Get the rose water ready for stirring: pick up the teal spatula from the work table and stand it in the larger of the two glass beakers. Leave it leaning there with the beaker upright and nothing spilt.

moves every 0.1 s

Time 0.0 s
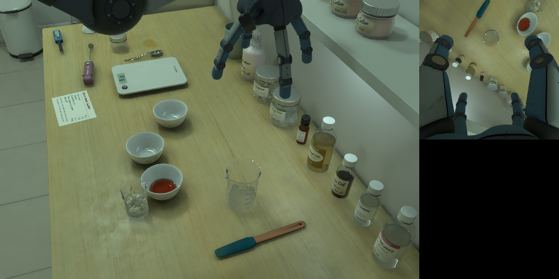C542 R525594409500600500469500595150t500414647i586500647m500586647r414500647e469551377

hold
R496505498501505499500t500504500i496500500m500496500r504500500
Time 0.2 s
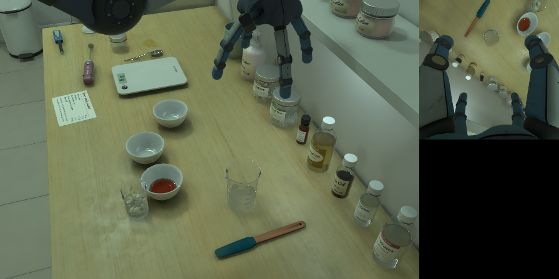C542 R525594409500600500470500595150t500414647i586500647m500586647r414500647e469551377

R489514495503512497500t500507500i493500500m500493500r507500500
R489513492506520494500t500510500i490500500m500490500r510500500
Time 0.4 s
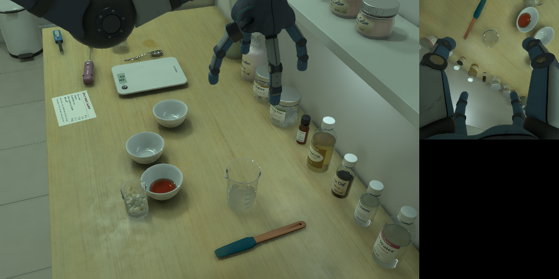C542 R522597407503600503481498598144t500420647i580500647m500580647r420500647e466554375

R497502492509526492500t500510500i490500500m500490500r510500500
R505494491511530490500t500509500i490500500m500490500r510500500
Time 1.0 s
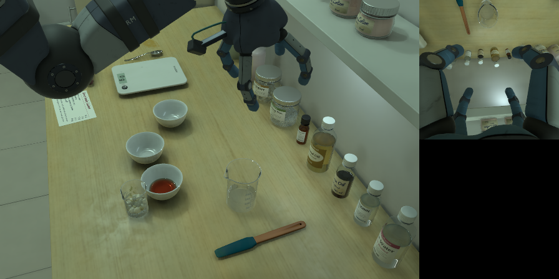C542 R526594402534592519546466582111t500434647i561500647m500561647r439500647e453567365

R500499487520536494500t500507500i489500500m500489500r511500500
R500500487521539498500t500508500i489500500m500489500r511500500
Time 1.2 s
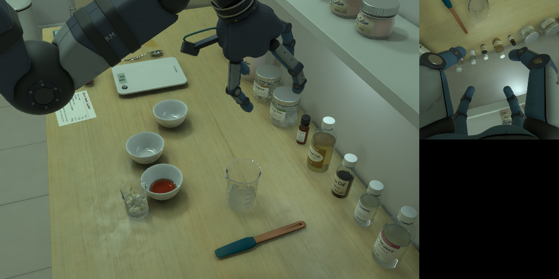C542 R526594399543588522565453560100t500438647i555500647m500555647r445500647e447570361

R502501487523541501500t500509500i489500500m500489500r511500500
R506501488523541504500t500509500i488500500m500488500r512500500
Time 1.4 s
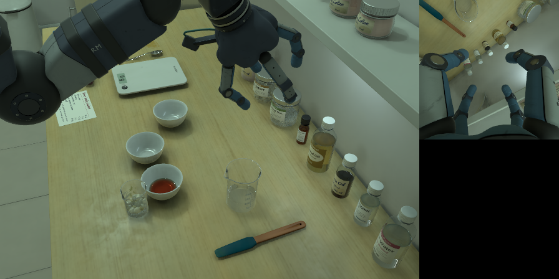C542 R527594396548585523580447529089t500444647i548500647m500548647r452500647e443572358

R507502489523541506500t500509500i488500500m500488500r512500500
R511501490522540508500t500509500i488500500m500488500r512500500
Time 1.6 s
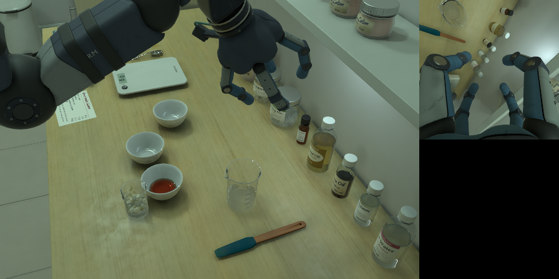C542 R529594393551583522586449494076t500449647i541500647m500541647r459500647e442573357

R512501490521538509500t500509499i489500499m500489499r511500499
R511500492520536509500t500510500i494500500m500494500r506500500
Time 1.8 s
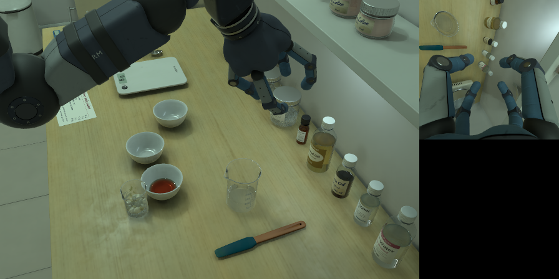C542 R532594392551583520583458463064t500455647i535500647m500535647r465500647e444572357

R507502490519535509500t500511500i496500500m500496500r504500500
R504502489519535509500t500511500i498500500m500498500r502500500
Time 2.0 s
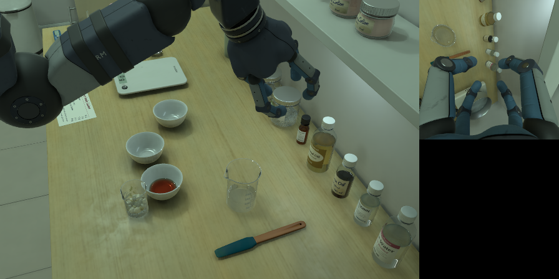C542 R533595389551584519572471437055t500462647i533500647m500533647r467500647e445572357

R502503487519537510500t500503499i493500498m500493498r507500498
R502503487519538510500t500509497i483500494m500483494r517500494
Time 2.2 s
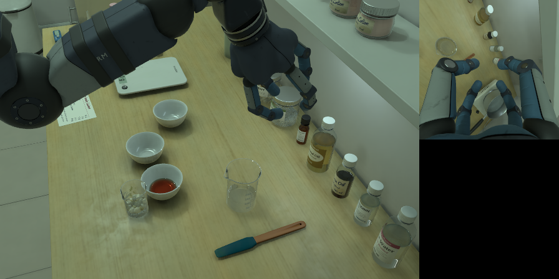C542 R533596386550585517553486416049t500465646i530500646m500530646r470500646e445572356

R504502488520538509500t500503500i501500500m500501500r499500500
R506502490519537508500t500504499i498500499m500498499r502500499
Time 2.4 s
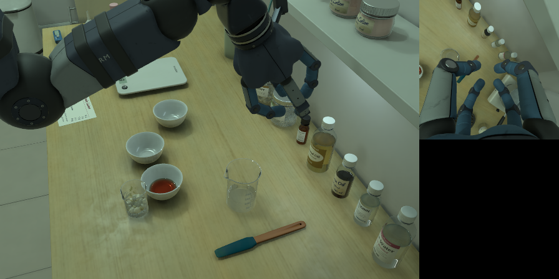C542 R534596384549586516527503404040t500469646i525500644m500525644r475500644e446572356

R509502491517535508500t500499502i509500503m500509503r491500503
R510500492515531507500t500499501
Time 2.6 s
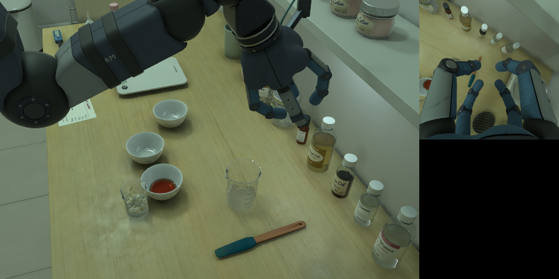C542 R537596382548587515502516401044t500469646i528500646m500528646r472500646e448571355

R509499495513526506500
R508500496510521506500
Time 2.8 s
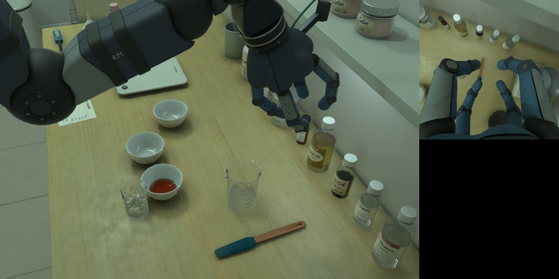C542 R538596381546587514483524405047t500468647i531500646m500531646r469500646e450570356

R507500497507517506500
R505501498504513506500
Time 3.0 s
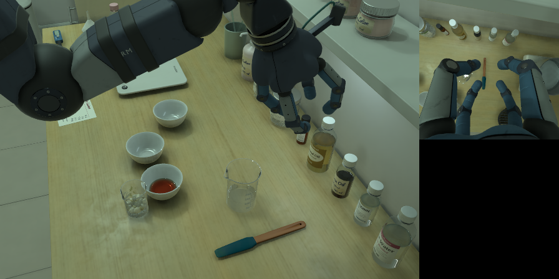C542 R539597380545589513473527408047t500468647i532500647m500532647r468500647e452569356

R504501499502509505500
R502501499501505504500
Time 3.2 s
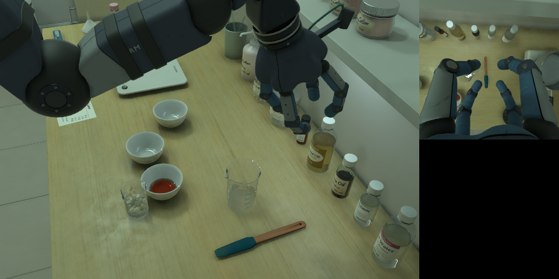C542 R540597380541590511464528411047t500468647i532500647m500532647r468500647e455567356

R500500500501502502500
hold
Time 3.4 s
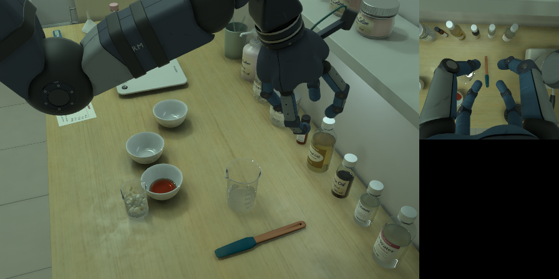C542 R540597380541591512463528411048t500468647i532500647m500532647r468500647e456567357

R500500500
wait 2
R500501500
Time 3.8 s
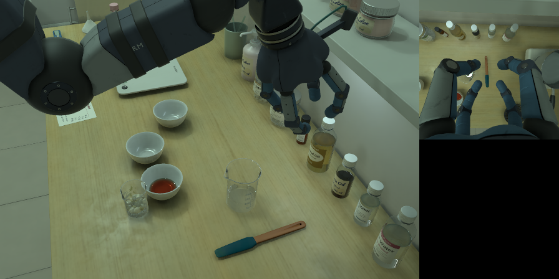C542 R540597380541591512463528411048t500468647i532500647m500532647r468500647e456567357

R500504500e500505500
R499509500e500510500
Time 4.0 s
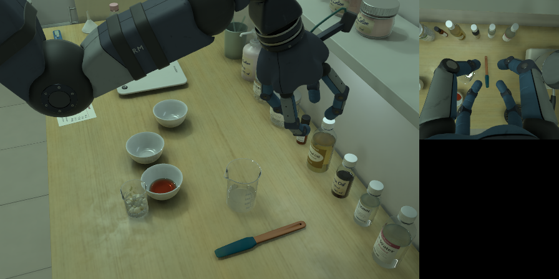C542 R540598380541591512463528411048t500468647i532500647m500532647r468500647e456568357

R499513500e500514500
R500517500e500517500
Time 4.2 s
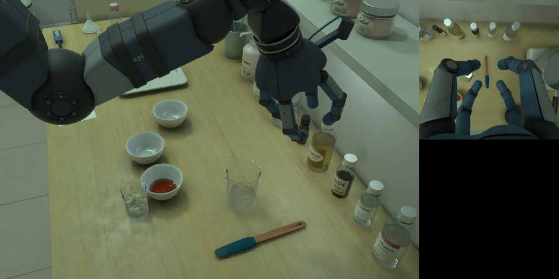C542 R540601380541591512463528411048t500468647i532500647m500532647r468500647e455571357

R500521500e500520500
R500524500e499522499
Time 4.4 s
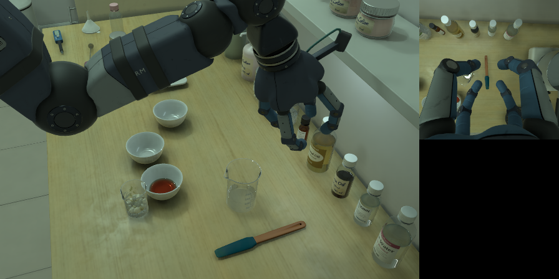C542 R540606380541591511463528411048t500468647i532500647m500532647r468500647e455575357

R500526500e498522499
R500523500e499521499
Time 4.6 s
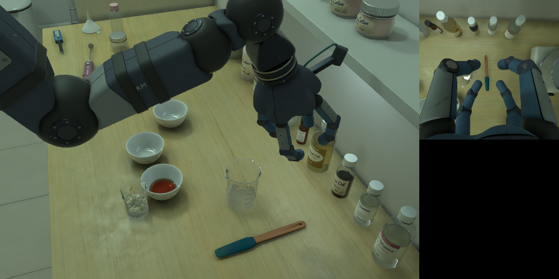C542 R540612380541591511463528411048t500468647i532500647m500532647r468500647e455580357

R500520500e500520500
R500520500e500520500
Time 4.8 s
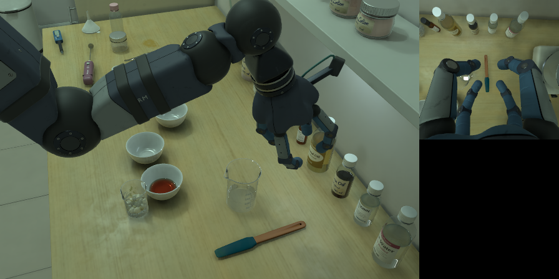C542 R540617380541591512463528411048t500468647i532500647m500532647r468500647e455584357

R500521500e500520500
R500520500e500520500
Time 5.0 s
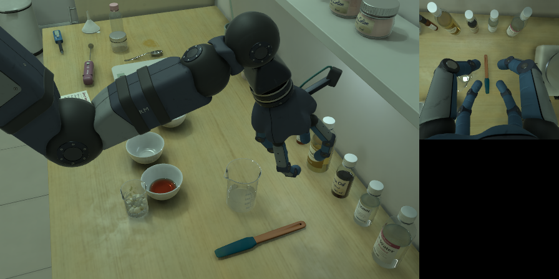C542 R540621380541591512463528411048t500468647i532500647m500532647r468500647e455589356

R500520500e500520500
R500519500e500520500
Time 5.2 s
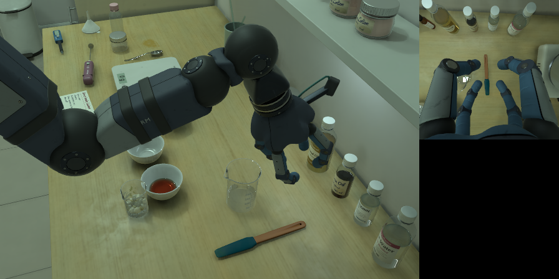C542 R540626380541591512463528411048t500468647i532500647m500532647r468500647e455593356

R500519500e501520500
R500520500e500521500
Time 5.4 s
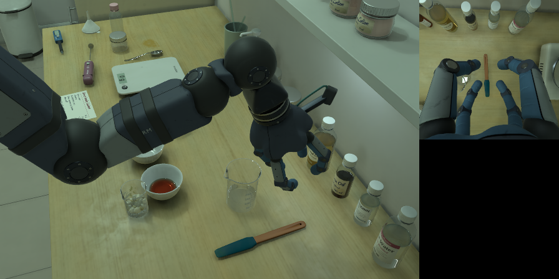C542 R540630380541591512463528411048t500468647i532500647m500532647r468500647e455597357

R500520500e500521500
R500521500e500521500
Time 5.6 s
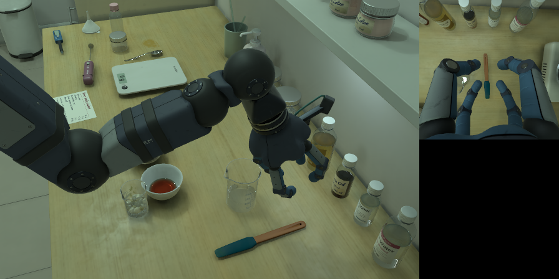C542 R540634380541591512463528411048t500468647i532500647m500532647r468500647e455602357

R501522500e500521500
R500521500e500521500
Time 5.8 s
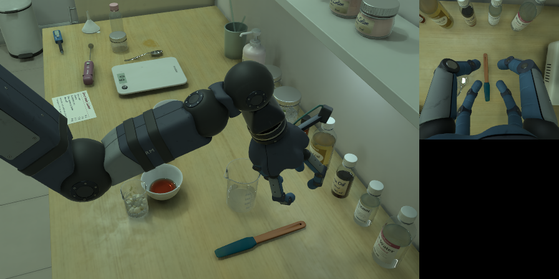C542 R540639380541591512463528411048t500468647i532500647m500532647r468500647e455607357

R500520500e500521500
R500521500e500521500
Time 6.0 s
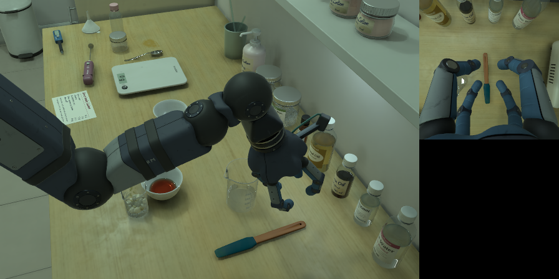C542 R540644380541591512463528411048t500468647i532500647m500532647r468500647e455611357

R500521500e500521500
R500521500e500521500
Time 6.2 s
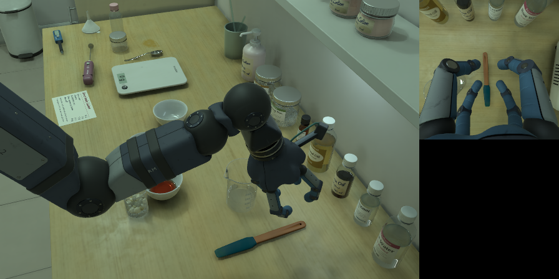C542 R540648380541591512463528411048t500468647i532500647m500532647r468500647e455616357

R500521500e500521500
R500521500e500521500
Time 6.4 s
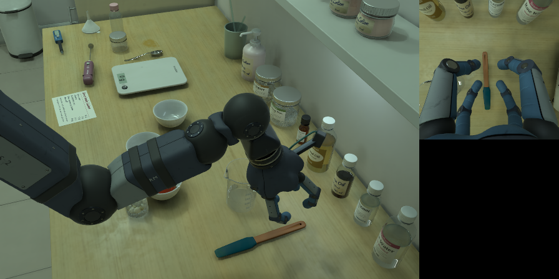C542 R540653380541591512463528411048t500468647i532500647m500532647r468500647e455620357

R500520500e500521500
R500521500e500521500
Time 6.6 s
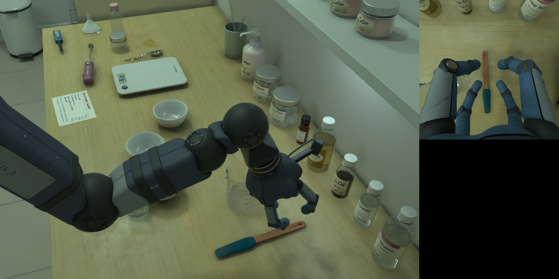C542 R540657380541591512463528411048t500468647i532500647m500532647r468500647e455625357

R500520500e500521500
R500519500e500521500
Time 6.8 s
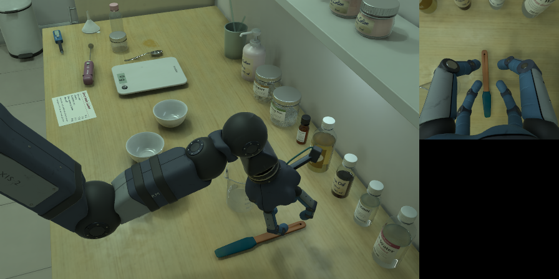C542 R540662380541591512463528411048t500468647i532500647m500532647r468500647e455630357

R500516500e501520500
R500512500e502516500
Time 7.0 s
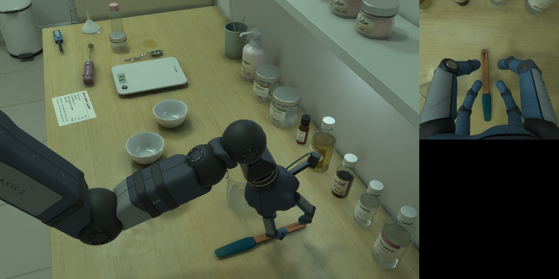C542 R540664380541591512463528411048t500468647i532500647m500532647r468500647e455634357

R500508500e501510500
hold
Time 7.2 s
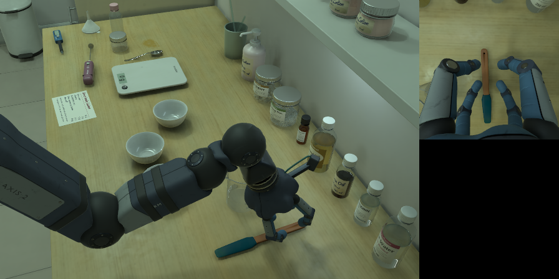C542 R540666380541591512463528411048t500468647i532500647m500532647r468500647e456636357

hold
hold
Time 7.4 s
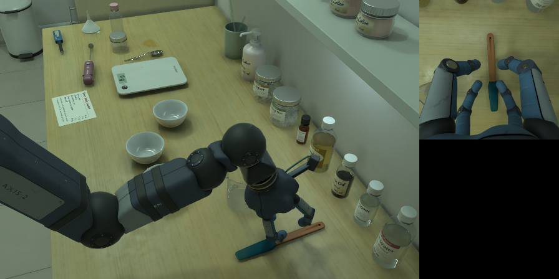C542 R540666380541591512463528411048t500468647i532500647m500532647r468500647e456636357

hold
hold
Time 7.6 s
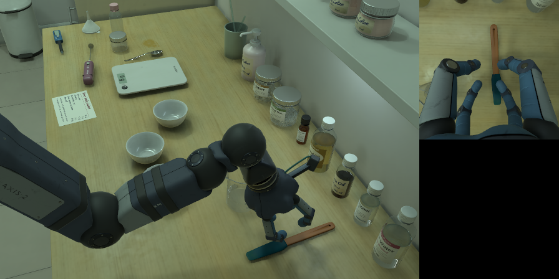C542 R540666380541591512463528411048t500468647i532500647m500532647r468500647e456636357

hold
B508500500
